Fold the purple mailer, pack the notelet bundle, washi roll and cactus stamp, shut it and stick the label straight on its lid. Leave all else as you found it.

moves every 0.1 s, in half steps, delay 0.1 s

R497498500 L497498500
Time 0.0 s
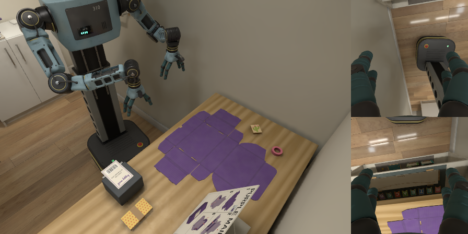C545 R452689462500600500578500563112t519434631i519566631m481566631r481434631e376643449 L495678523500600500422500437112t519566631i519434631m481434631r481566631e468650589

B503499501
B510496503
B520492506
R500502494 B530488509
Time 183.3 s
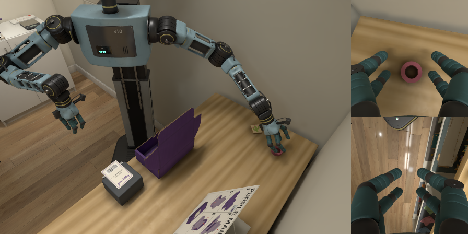C545 R391676415500600500580500441024t518480631i519520631m481520631r481480631e323627451 L621701410557574465447500415068t519542631i519458631m481458631r481542631e552633491

L501538493t500498500i500503500m500502500r500498500
L498532499t500494500i500508500m500508500r500491500
L496524502t500499500i500499500m500499500r500501500
L496516502t500501500i500499500
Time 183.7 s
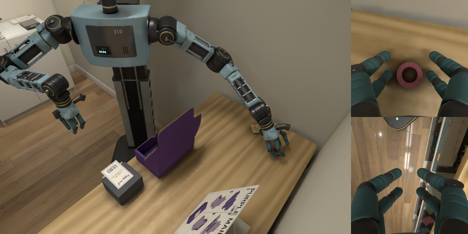C545 R391676415500600500580500441024t518480631i519520631m481520631r481480631e323627451 L622708408557574465447500415059t519538631i519463631m481463631r481536631e550637486

hold
L499500502
Lt500494500i500506500m500506500r500494500
Lt500488500i500512500m500512500r500488500
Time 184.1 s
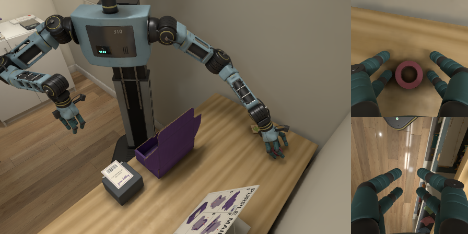C545 R391676415500600500580500441024t518480631i519520631m481520631r481480631e323627451 L621710408557574465447500415062t519539631i519461631m481461631r481539631e549638485

Lt500492500i500507500m500508500r500493500
Lt500495499i500508499m500508499r500492499
Lt500490497i500516496m500516496r500484496
Lt500485496i500523493m500524493r500476493
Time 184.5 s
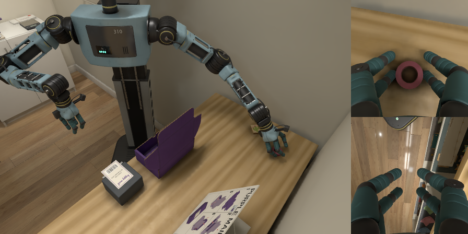C545 R391676415500600500580500441024t518480631i519520631m481520631r481480631e323627451 L622709408557574465447500415041t519529631i519471631m481470631r481530631e549638485

hold
Lt500506502i500491502m500502500r500499500
Lr500498501
Lt500509503
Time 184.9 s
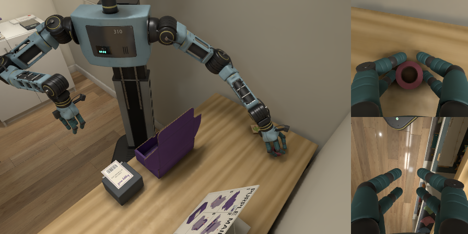C545 R391676415500600500580500441024t518480631i519520631m481520631r481480631e323627451 L622709408557574465447500415021t519521629i519484628m481471631r481529631e549638485

Li500493502m500504500
Lr500496500
Lm500505500r500495499
hold
Lm500506499r500494499
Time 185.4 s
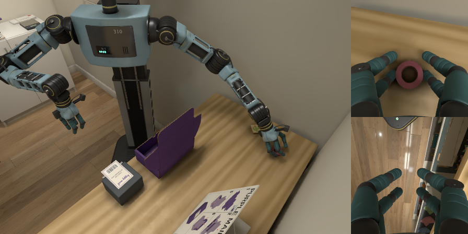C545 R391676415500600500580500441024t518480631i519520631m481520631r481480631e323627451 L621709408557574465447500415038t519527631i519473631m481470632r481530632e549638485

L499494502r500494499
L499484502m500507499r500493499
L495470506
L486454514500502503500m500508499e521462534
L472446521503506505500m500508498r500492498
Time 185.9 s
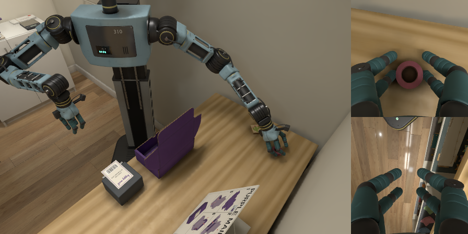C545 R391676415500600500580500441024t518480631i519520631m481520631r481480631e323627451 L622708408557574465447500415038t519527631i519473631m481471632r481529632e550637486

L462444526504510508500
L461456522505510507500m500509498r500491498
L471472515503506505500
Lr500491498
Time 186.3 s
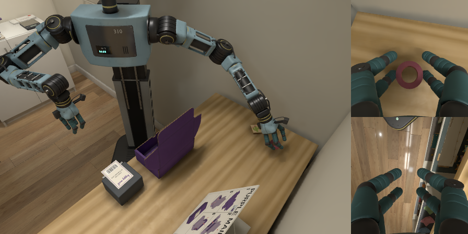C545 R391676415500600500580500441024t518480631i519520631m481520631r481480631e323627451 L617700412553577464444500417038t519527631i519473631m481471631r481529631e553630494

Lm500510498r500490498
hold
hold
Lm500511498r500489498
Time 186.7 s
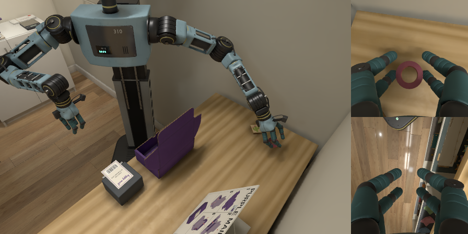C545 R391676415500600500580500441024t518480631i519520631m481520631r481480631e323627451 L615698412552578464443500418038t519527631i519473631m481471631r481529631e554628496

Lr500489497
L497496503m500511497
Lm500512497r500488497
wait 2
Lm500513497r500487497
hold
B502499499
Lm500514497r500486497 B503498499
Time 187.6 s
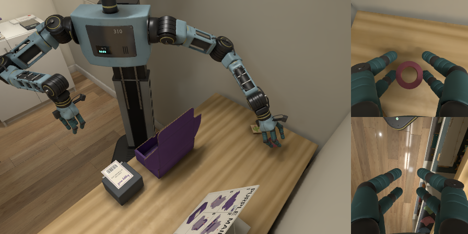C545 R391676415500600500580500441024t518480631i519520631m481520631r481480631e323627451 L615698412552578464443500418038t519527631i519473631m481471631r481529631e554628496

B503497500
L497496500 B504497500
Lm500515497 B505496500
Lr500485497 B506496500
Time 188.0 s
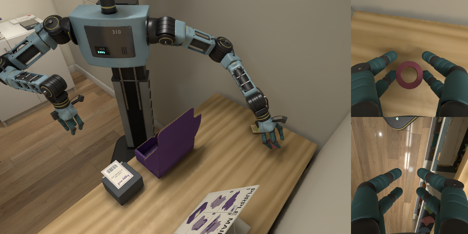C545 R389676413500600500580500440024t518480631i519520631m481520631r481480631e322627450 L614698410552578464443500418038t519527631i519473631m481471631r481529631e552628495

Lm500515496 B506495500
B507495500
Lm500516496r500484497 B507494500
B508494500
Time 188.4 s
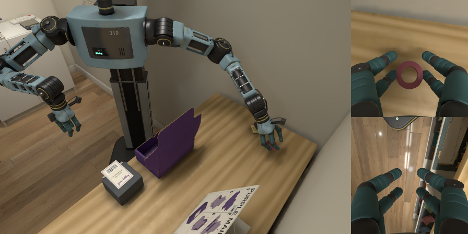C545 R387676410500600500580500440024t518480631i519520631m481520631r481480631e320627447 L612698408552578464443500418038t519527631i519473631m481472631r481529631e550628492

B508493500
Lm500516496r500483496 B508493500
B508493500
Lm500517496r500482496 B509494500
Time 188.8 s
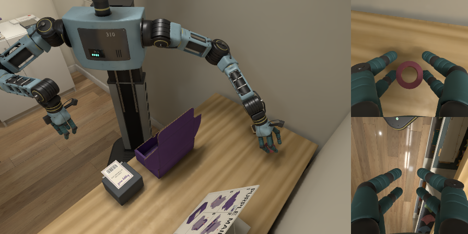C545 R384676407500600500580500440024t518480631i519520631m481520631r481480631e317627444 L608698404552578464443500418038t519527631i519473631m481472631r481529632e547628489

B509494500
B509493500
Lr500482495 B508493500
Lm500518496 B508494500
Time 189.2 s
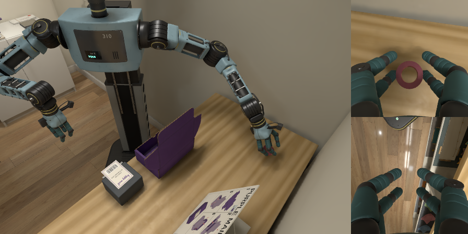C545 R381676403500600500580500440024t518480631i519520631m481520631r481480631e314627440 L606698401552578464443500418038t519527631i519473631m481471631r481529632e545628485

Lm500518495r500481495 B508494500
B507494500
Lm500519495 B507495500
Lr500481494 B506495500
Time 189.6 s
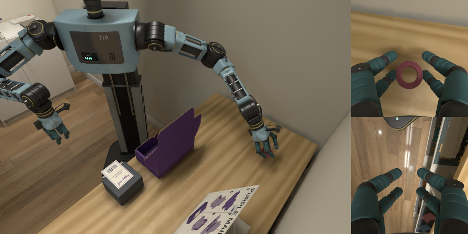C545 R378676400500600500580500440024t518480631i519520631m481520631r481480631e311627437 L603698398552578464443500418038t519527631i519473631m481471631r481528632e542628482

B506495500
Lm500520495r500480494 B505496500
B504497500
B503497500
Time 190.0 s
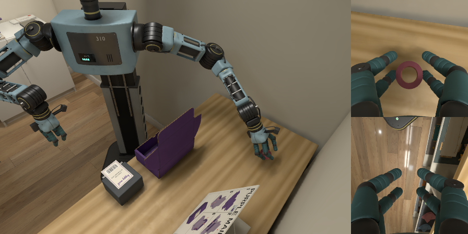C545 R376676398500600500580500440024t518480631i519520631m481520631r481480631e309627434 L601698395552578464443500418038t519527631i519473631m481471631r481528631e540628479

Lm500521494 B503498500
Lr500480494
B501499500
Lr500479494
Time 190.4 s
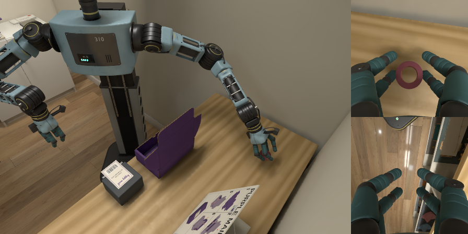C545 R376676397500600500580500440024t518480631i519520631m481520631r481480631e309627433 L600698394552578464443500418038t519527631i519473631m481471631r481528631e539628478

Lm500522494
hold
hold
Lm500523493
Lr500478493
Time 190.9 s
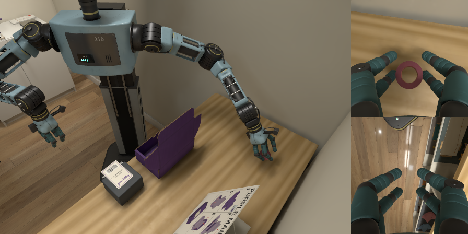C545 R376676397500600500580500440024t518480631i519520631m481520631r481480631e308627433 L600698394552578464443500418038t519527631i519473631m481471631r481528631e539628478

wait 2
L479494524500512500500m500524493
L459492549502526501500
L434486578502544501500e469504615
L419480599502556501500m500524492r500477493e445516637
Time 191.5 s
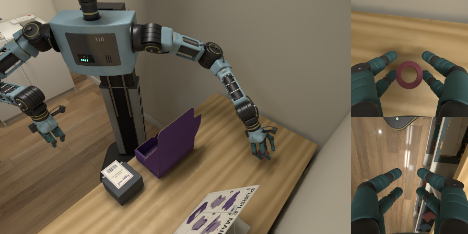C545 R376676397500600500580500440024t518480631i519520631m481520631r481480631e308627433 L598698397550578461439500421038t519527631i519473631m481471631r481528631e538628483

L409474609502564501500m500525492e426518644
L403472612500568500500e414518634
L399474608500570500500e405516619
L395476605498572499500e394524601
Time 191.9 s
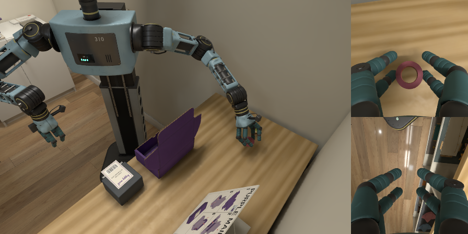C545 R376676397500600500580500440024t518480631i519520631m481520631r481480631e308627433 L583695413534579449417500445038t519527631i519473631m481472631r481528631e528631505

L390476603498576499500e384538582
L384476604497580500500m500526492r500476492e376552560
L374478600496584502500e377560538
L369480596495586503500m500526491e384562517
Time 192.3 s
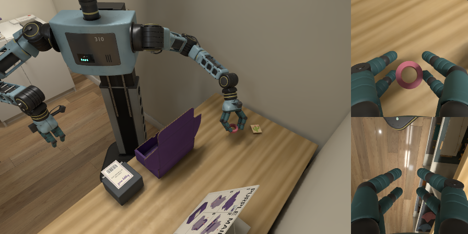C545 R376676397500600500580500440024t518480631i519520631m481520631r481480631e308627433 L566691429512579440402501482038t519527631i519473631m481472631r481528631e510636520

L368482585495586503500e397558502
L372484575495582503500m500527491e411550491
L377486556495574503500r500475492e426544485
L380488537496564505500e439530488
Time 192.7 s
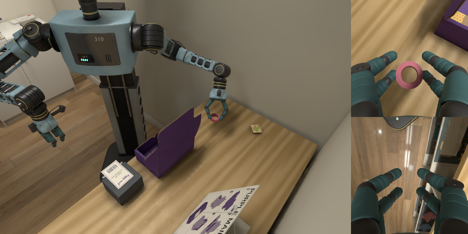C545 R375676397500600500580500440024t518480631i519520631m481520631r481480631e308627433 L545688444484578439404501527038t519527631i519473631m481472631r481528631e492645522

L371488507495556506500
L361490479495550506500
L355492451495542506500
L358492430498532506500m500528491
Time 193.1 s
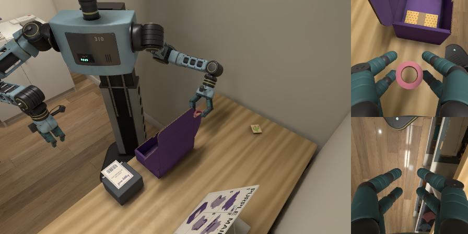C545 R375676397500600500580500440024t518480631i519520631m481520631r481480631e308627433 L524686447464576446417501556038t519527631i519473631m481472631r481528631e482648521

L369492410499520504500r500474491
L382494398497512503500m500528490
L393496391
L399498387
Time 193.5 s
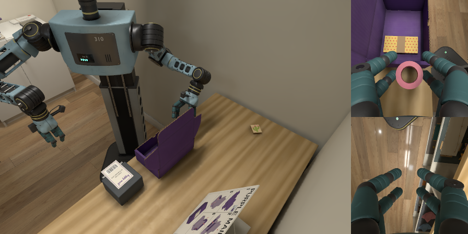C545 R375676397500600500580500440024t518480631i519520631m481520631r481480631e308627433 L503686434456575451426500567038t519527631i519473631m481472631r481528631e478651519

L405498383499500502500
L410498380499498502500m500529490r500473491e522550430
L422500387
L438500403
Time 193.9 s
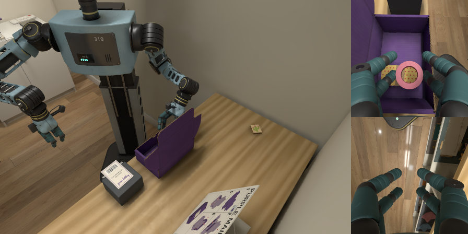C545 R375676397500600500580500440024t518480631i519520631m481520631r481480631e308627433 L487686416455575451426500568038t519527631i519473631m481472631r481528631e479658510

L460500435497498500500
Lr500473490
Lr500472490
Lm500530489
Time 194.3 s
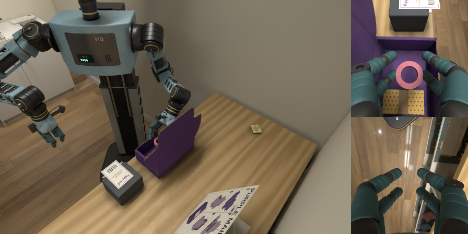C545 R375676397500600500580500440024t518480631i519520631m481520631r481480631e308627433 L480687403455575450426500567038t519527631i519473631m481472631r481528631e481663501

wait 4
L502500501r500471490
Lm500531489
hold
Lr500471489
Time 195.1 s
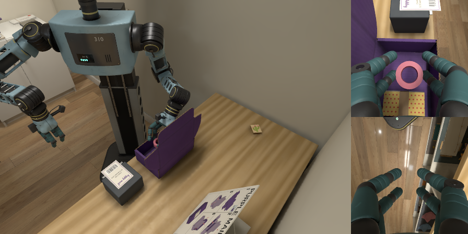C545 R375676397500600500580500440024t518480631i519520631m481520631r481480631e308627433 L479687403455574450426501567038t519527631i519473631m481472631r481528631e481664501

Lm500531488
L500500503
Lr500470489
L495508496
L489520483m500532488
L480536470500502500500
L476554464
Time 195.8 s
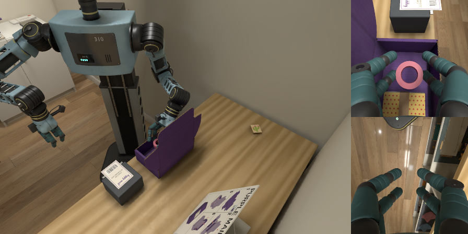C545 R375676397500600500580500440024t518480631i519520631m481520631r481480631e308627433 L479688402455574450426500567038t519527631i519473631m481472631r481528631e481664500

L477570465500502500500
L481582473r500469488
L487580481
L491568489
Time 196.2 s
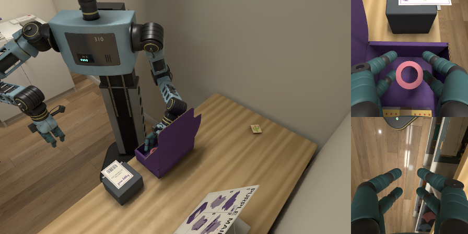C545 R375676397500600500580500440024t518480631i519520631m481520631r481480631e308627433 L475698396455574451426500568038t519527631i519473631m481472631r481528631e480666496

L494550495m500533487
L497532497
L498518499t500509500i500491500m500524491r500477492
L500508500m500523492r500479492
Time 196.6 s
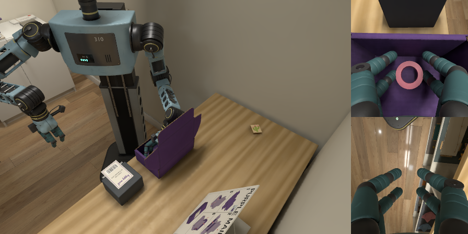C545 R375676397500600500580500440024t518480631i519520631m481520631r481480631e308627433 L474708394455574451427500568038t519527631i519473631m481472631r481528631e479666495

Lm500522492r500480492
L500500503m500520493r500481493
Lm500518494r500482494
Lm500516494r500483495
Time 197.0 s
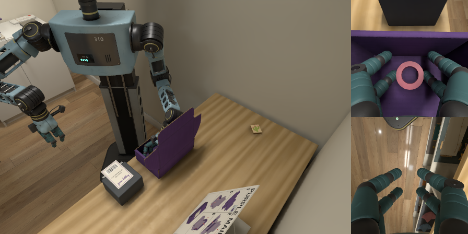C545 R375676397500600500580500440024t518480631i519520631m481520631r481480631e308627433 L474709394455574451426500568055t519536631i519464631m481473631r481529630e479666495

Lm500515495r500484496
Lm500514496r500485496
Lm500512497r500486497
Lm500511497r500487497
Lm500509498r500489498
Lm500508498r500490498
Lm500507499r500491499
Lm500506499r500493499
Lm500504499r500494499
Lm500503500r500495500
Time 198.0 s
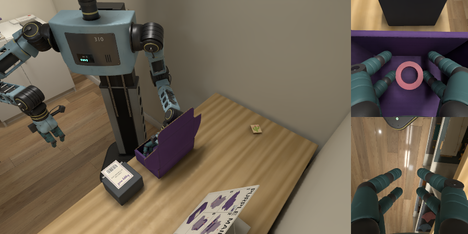C545 R375676397500600500580500440024t518480631i519520631m481520631r481480631e308627433 L474709394455574451426500568055t519536631i519464631m481470630r481529630e479666495

Lm500502500r500497500
Lm500501500r500498500
Lm500501500r500499500
Lm500499500r500501500
Lr500502500
Lm500498500r500503500
Lm500497500r500504500
Lm500496501r500505501
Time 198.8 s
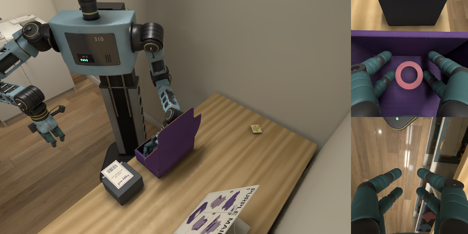C545 R375676397500600500580500440024t518480631i519520631m481520631r481480631e308627433 L474709394455574451426500568055t519536631i519464631m481468631r481531631e479666495

hold
hold
L500488503m500499500r500501500
L503472505
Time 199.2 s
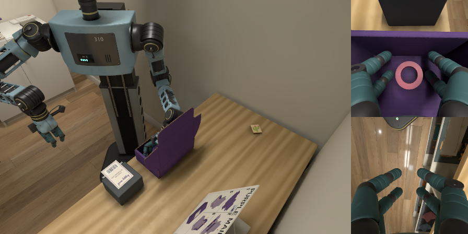C545 R375676397500600500580500440024t518480631i519520631m481520631r481480631e308627433 L474709394455574451426500568055t519536631i519464631m481465631r481536632e479666495

L507442511
L513414519
L523394538
L535392561t500506500i500494500m500494500r500506500e513482537
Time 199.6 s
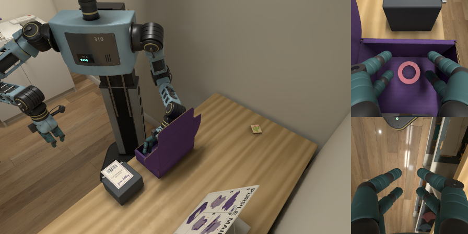C545 R375676397500600500580500440024t518480631i519520631m481520631r481480631e308627433 L475699396455574450426501567055t519536631i519464631m481464631r481536631e480666496

L552418591t500509500i500491500m500491500r500509500e505468562
L565452615502504501500e497454581
L579478627e495446587
L588490629501506498500e497442581
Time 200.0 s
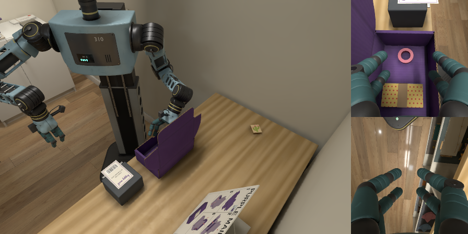C545 R375676397500600500580500440024t518480631i519520631m481520631r481480631e308627433 L484687410455574451427500568071t519544631i519457631m481457631r481543631e481661505

L594494624501508498500e503448568
L601496619503510497500m500499500
L607500611504512495500
L615502605506516492500
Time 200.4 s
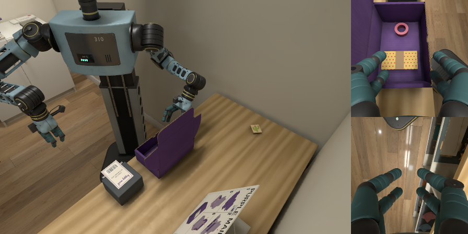C545 R375676397500600500580500440024t518480631i519520631m481520631r481480631e308627433 L499686430454575453429500571073t519545631i519456631m481456631r481544631e481653517

L626504596510522488500
L635504585514526483500
L641506572517528480500
L643506563518530476500
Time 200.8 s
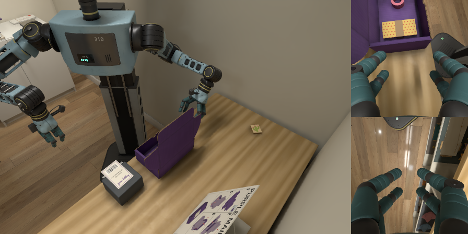C545 R375676397500600500580500440024t518480631i519520631m481520631r481480631e308627433 L519687445454581463438501579073t519545631i519456631m481455631r481544631e490647521

L643508550518532473500
L644508537519534469500
L648512523520536464500
L653514511519536459500
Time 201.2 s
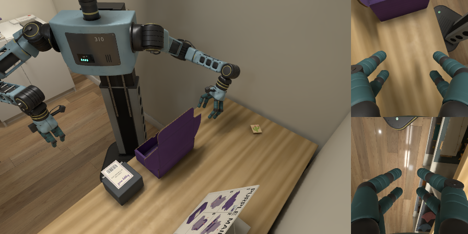C545 R376676397500600500580500440024t518480631i519520631m481520631r481480631e308627433 L542688453460589479453500589073t519545631i519456631m481455631r481544631e506641518

L657516499517536455500
L657518491516534453500e576476438
L653522483513532453500e564488431
L649524479512530452500
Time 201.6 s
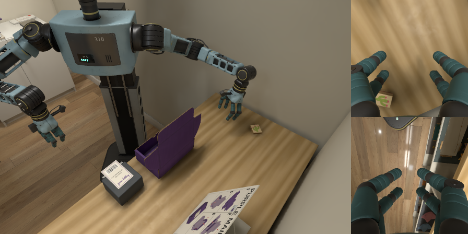C545 R376676397500600500580500440024t518480631i519520631m481520631r481480631e308627433 L567692453478597493472500596073t519545631i519456631m481455631r481544631e521636510

L647528472510528454500
L642530468507526454500
L626528468505522460500
L605524471504518464500
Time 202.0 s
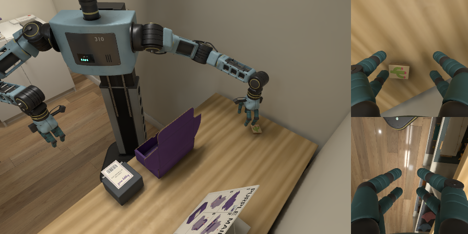C545 R376676397500600500580500440024t518480631i519520631m481520631r481480631e308627433 L591697448501600500487500599073t519545631i519456631m481455631r481544631e530634498

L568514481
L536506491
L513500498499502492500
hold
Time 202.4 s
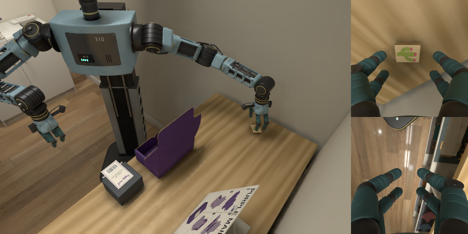C545 R376676397500600500580500440024t518480631i519520631m481520631r481480631e308627433 L602699445512599501493500600073t519545631i519456631m481455631r481544631e535632490

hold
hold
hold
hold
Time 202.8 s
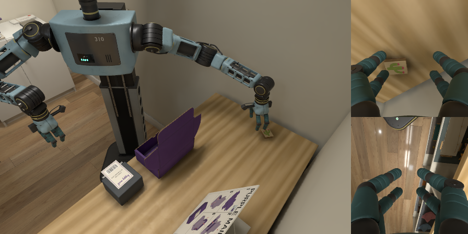C545 R376676397500600500580500440024t518480631i519520631m481520631r481480631e308627433 L603699445514599501493500600073t519545631i519456631m481455631r481544631e534632490

L515500492500494497500
L532504480501488496500
L547510469501486496500
L551516467500486494500i500501500m500501500
